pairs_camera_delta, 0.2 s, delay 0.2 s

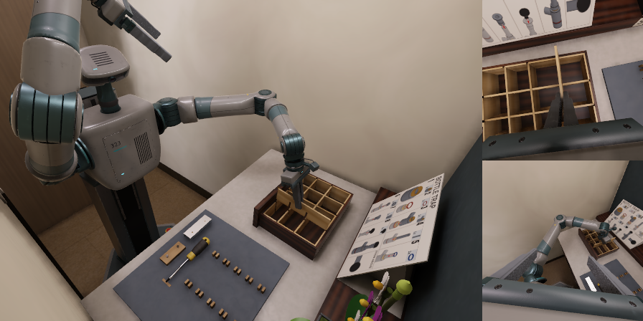R -234 -336 720, 52 32 79, 40 73 -56, 128. L 227 173 975, 19 88 43, -65 44 -62, 5. Base. Camera 849, 3 -80 -60

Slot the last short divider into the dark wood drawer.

R: position x=+0 y=+0 z=+0 | L: position x=+1 y=+7 z=+7 rotation rx=+0.0 ry=-0.5 rz=-0.3 grip=-5 | base forward=+0 left=+0 turn_left=+0.0
